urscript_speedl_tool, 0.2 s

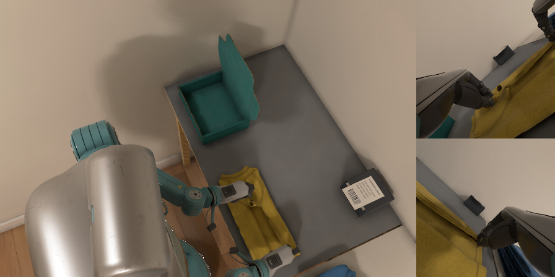R 259 1224 188, 51 83 22, 76 -56 33, 0, tips 14 38 126, 21 45 124, 7 50 126. L 131 1216 377, 45 87 20, -80 49 -35, 0, tips 16 -40 126, 23 -53 126, 8 -51 126. Base. Camera 1254, 0 90 43, 100 0 0

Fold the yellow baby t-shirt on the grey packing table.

speedl(in_tool([0.000, -0.013, 0.001, -0.04, 0.01, 0.00]), a=5) # right
rq_move(255) # right
set_thumb([0.000, 0.000, 0.000]) # right
set_index([0.000, 0.000, 0.000]) # right
set_middle([0.000, 0.000, 0.000]) # right
speedl(in_tool([0.000, 0.024, 0.011, 0.04, 0.02, -0.01]), a=5) # left
rq_move(255) # left
set_thumb([0.000, 0.000, 0.000]) # left
set_index([0.000, 0.000, 0.000]) # left
set_middle([0.000, 0.000, 0.000]) # left
set_base([0.000, 0.000, 0.00])
